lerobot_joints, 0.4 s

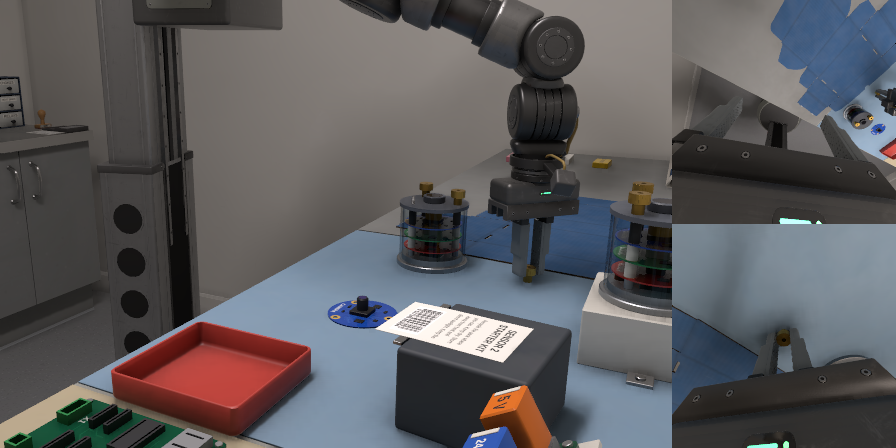R joints 70 24 -98 32 -66 4 -19, 622 -391 843, 0 0 -100, -87 -49 0, 18. L joints 121 -4 -128 57 -75 47 146, 626 90 1248, 0 0 -100, 0 -100 0, 110. Torso joints 862. Base. Camera 515 -1281 1130, -17 95 -26, 98 18 1
{"right_j1.pos": 70.1, "right_j2.pos": 24.0, "right_j3.pos": -98.5, "right_j4.pos": 31.9, "right_j5.pos": -65.6, "right_j6.pos": 4.0, "right_j7.pos": -18.9, "right_grip.pos": 16, "left_j1.pos": 121.4, "left_j2.pos": -3.9, "left_j3.pos": -127.6, "left_j4.pos": 57.0, "left_j5.pos": -75.0, "left_j6.pos": 47.4, "left_j7.pos": 146.4, "left_grip.pos": 100, "t1.pos": 862.2, "forward.pos": 0.0, "left.pos": 0.0, "turn_left.pos": 0.0}

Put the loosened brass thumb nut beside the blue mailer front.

{"right_j1.pos": 70.0, "right_j2.pos": 23.7, "right_j3.pos": -98.7, "right_j4.pos": 31.2, "right_j5.pos": -65.4, "right_j6.pos": 4.3, "right_j7.pos": -19.2, "right_grip.pos": 25, "left_j1.pos": 121.4, "left_j2.pos": -4.0, "left_j3.pos": -127.7, "left_j4.pos": 56.8, "left_j5.pos": -75.0, "left_j6.pos": 47.5, "left_j7.pos": 146.3, "left_grip.pos": 100, "t1.pos": 862.2, "forward.pos": 0.0, "left.pos": 0.0, "turn_left.pos": 0.0}
